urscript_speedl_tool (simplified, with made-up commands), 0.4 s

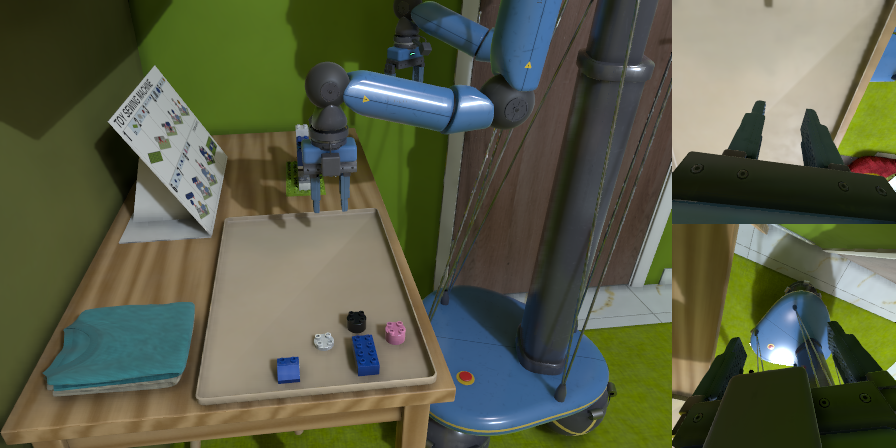R 182 416 1414, 0 100 -1, 78 0 62, 94. L -18 459 845, 0 100 0, 100 0 9, 41. Base. Camera 574, -1 51 86, 100 2 0

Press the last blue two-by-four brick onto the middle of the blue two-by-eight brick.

right: speedl(in_tool([0.000, 0.000, 0.000, 0.00, 0.00, 0.00]), a=5)
right: rq_move(0)
left: speedl(in_tool([-0.236, 0.022, 0.035, 0.00, 0.02, -0.02]), a=5)
left: rq_move(143)
set_base([0.000, 0.000, 0.000])
